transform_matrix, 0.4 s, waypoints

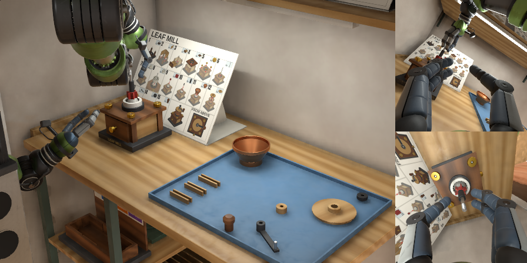R 558 261 217, -8 4 -100, -97 23 8, 37, tips 0 -28 145, 12 26 147, -12 27 147. L 334 183 177, 92 12 36, -6 -89 45, 30, tips 0 24 145, 12 -23 146, -12 -23 146. Base. Camera -564 -1135 880, 64 64 -44, 70 -72 -3
right matrix: -0.228 -0.971 -0.077 0.558 -0.973 0.226 0.037 0.261 -0.018 0.083 -0.996 0.217; gripper: 0.037; thumb: 0.000 -0.028 0.145; index: 0.012 0.026 0.147; middle: -0.012 0.027 0.147
left matrix: -0.379 -0.062 0.923 0.334 0.435 -0.893 0.119 0.183 0.817 0.446 0.365 0.177; gripper: 0.030; thumb: 0.000 0.024 0.145; index: 0.012 -0.023 0.146; middle: -0.012 -0.023 0.146
base: 0.000 0.000 0.000

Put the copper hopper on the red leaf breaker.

right matrix: -0.360 -0.929 -0.083 0.560 -0.933 0.359 0.023 0.157 0.009 0.086 -0.996 0.227; gripper: 0.114; thumb: 0.000 -0.068 0.146; index: 0.012 0.067 0.147; middle: -0.012 0.066 0.147
left matrix: -0.379 -0.061 0.923 0.334 0.433 -0.893 0.119 0.183 0.818 0.445 0.365 0.177
